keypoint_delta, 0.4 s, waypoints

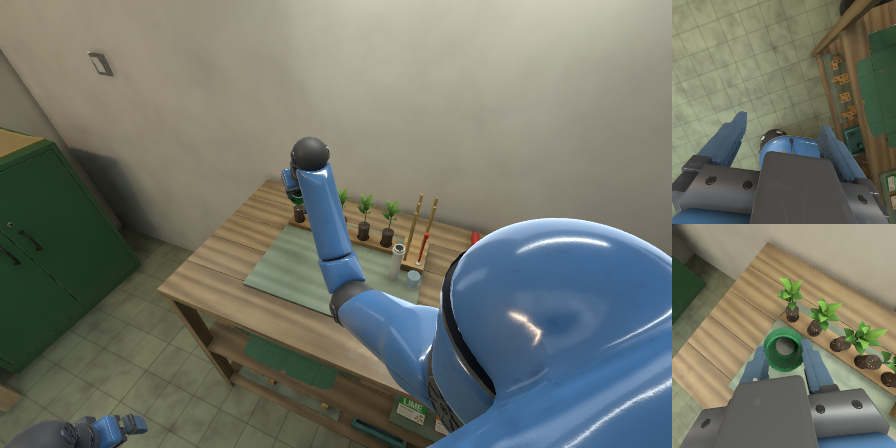R -104 485 653, -23 80 55, 92 0 39, 44. L -443 715 121, -16 97 20, 78 0 62, 94. Base. Camera 737, 0 68 73, 100 0 0

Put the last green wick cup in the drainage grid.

R504437498508498506490498498 L500445500 B500500500
